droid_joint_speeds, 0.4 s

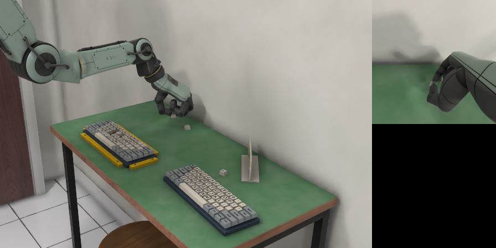R joints -44 22 67 -20 -62 56, 568 415 30, -7 17 -98, 99 -6 -8, 2, tips 22 40 128, 25 69 131, 8 53 79, -13 50 71. Torso joints 734. Base. Camera 506 -1043 650, 6 91 -41, 100 -7 1

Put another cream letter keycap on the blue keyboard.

[0.15, -0.13, 0.26, 0.54, 0.06, -1.05, 1.00, 0.000, 0.000, 0.000, 0.000, 0.000, 0.000, 0.000, 0.000, 0.000, 0.000, 0.000, 0.000, 0.000, 0.000, 0.000, 0.000]
